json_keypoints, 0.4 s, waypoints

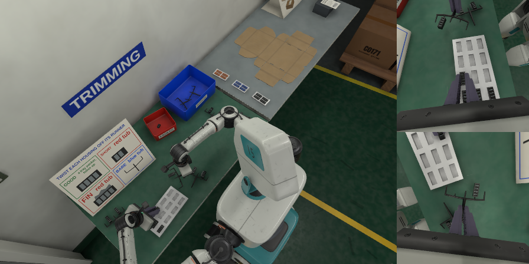R 404 48 859, 0 0 -100, 91 -40 0, 6. L 400 273 827, 2 -47 -88, -100 -6 0, 13. Base. Camera 22 319 2141, 33 -34 -88, -77 -63 -4
{"right": {"points": [403.6, 47.9, 978.7, 392.1, 52.7, 858.7, 415.6, 42.3, 858.8]}, "left": {"points": [397.4, 329.4, 932.8, 384.0, 272.4, 826.8, 416.7, 274.3, 826.7]}, "base": [0.0, 0.0, 0.000]}

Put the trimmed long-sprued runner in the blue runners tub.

{"right": {"points": [403.7, 47.9, 978.4, 394.8, 51.6, 858.4, 413.1, 43.5, 858.5]}, "left": {"points": [397.7, 329.3, 932.5, 376.6, 271.9, 826.5, 424.3, 274.5, 826.4]}}
